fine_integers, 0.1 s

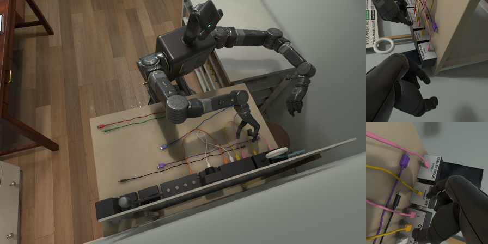R 638 3 88, 49 -53 -69, 68 73 -8, 44, tips 15 7 124, 15 88 125, 6 43 74, -10 40 66, -22 39 59. L 671 327 105, 77 -4 -63, 6 100 0, 16, tips 15 -25 125, 15 -68 126, 6 -44 74, -10 -40 66, -22 -39 60. Base. Camera 728 -499 997, -33 28 -90, 54 84 6
63803,253,8824,8317,22228,-4592,4368,1533,685,12419,1541,8757,12550,605,4350,7390,-991,4005,6633,-2167,3947,5918,67147,32690,10547,657,22545,-257,1612,1508,-2477,12478,1525,-6795,12594,642,-4384,7432,-968,-4050,6624,-2169,-3879,5960,0,0,0

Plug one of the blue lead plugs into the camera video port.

62864,-1616,8652,9157,21903,-4980,2743,1533,1978,12420,1542,7603,12548,572,4367,7319,-996,4008,6567,-2142,3969,5888,65262,32176,10330,-1218,22539,611,1617,1524,-2518,12476,1513,-6822,12594,631,-4384,7347,-969,-4054,6635,-2152,-3878,5965,0,-4,0
